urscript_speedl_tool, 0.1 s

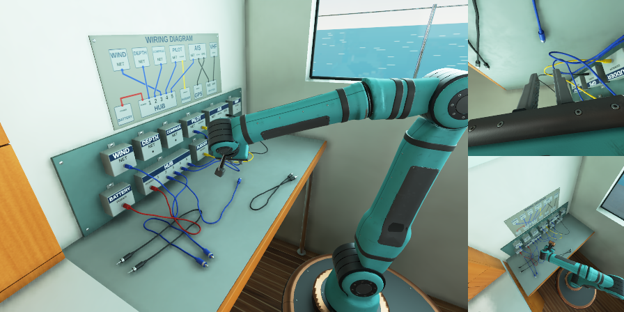R -7 409 795, 16 71 69, -98 0 22, 24. Camera 531, -2 44 90, 100 4 0

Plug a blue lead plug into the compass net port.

speedl(in_tool([0.000, 0.000, 0.000, 0.00, 0.00, 0.00]), a=5)
rq_move(200)
